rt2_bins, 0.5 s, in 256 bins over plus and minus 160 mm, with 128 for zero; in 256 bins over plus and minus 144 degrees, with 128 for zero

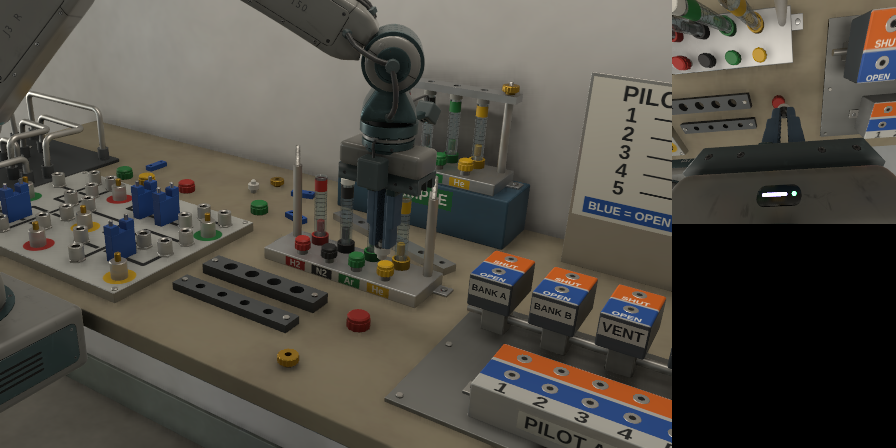R 398 -435 976, 0 0 -100, 0 -100 0, 9. Base. Camera -357 -849 1369, 77 49 -40, 55 -83 3

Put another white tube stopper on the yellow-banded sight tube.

0 203 150 161 128 128 128 255 128 128 128
